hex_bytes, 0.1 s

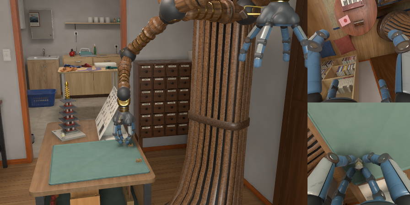R -172 678 1717, 0 100 0, -60 0 80, 34, tips 0 -27 179, 27 0 179, 0 26 179, -27 0 179. L 393 114 1006, 0 100 0, -72 0 70, 195, tips 0 110 179, 110 0 179, 0 -110 179, -110 0 179. Base. Camera 721, 0 25 97, 100 -1 0

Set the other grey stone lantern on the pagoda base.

8047FE809800800800D40800800800800800800800800800800800800800800800800800800000800800800800800800800800800800800800800800800
